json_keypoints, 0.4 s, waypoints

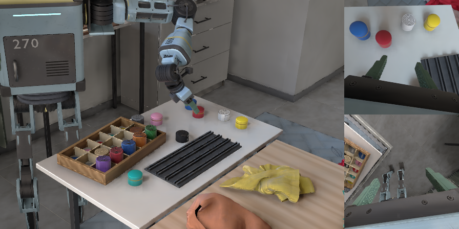R 385 -197 371, 0 0 -100, 0 -100 0, 110. L 249 576 92, -15 55 -82, 97 25 -1, 68. Base. Camera 2035 0 1025, -86 24 -46, 25 97 3
{"right": {"points": [384.9, -197.0, 490.7, 385.0, -132.1, 370.6, 385.1, -262.1, 370.8]}, "left": {"points": [266.6, 510.0, 190.5, 291.2, 587.2, 91.7, 206.3, 565.1, 92.2]}, "base": [0.0, 0.0, 0.000]}

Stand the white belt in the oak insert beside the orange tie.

{"right": {"points": [385.1, -196.9, 491.0, 385.2, -132.1, 370.9, 385.3, -262.1, 371.1]}, "left": {"points": [252.5, 602.5, 183.7, 268.4, 682.1, 85.1, 186.6, 650.4, 85.3]}, "base": [0.0, -0.1, 0.000]}
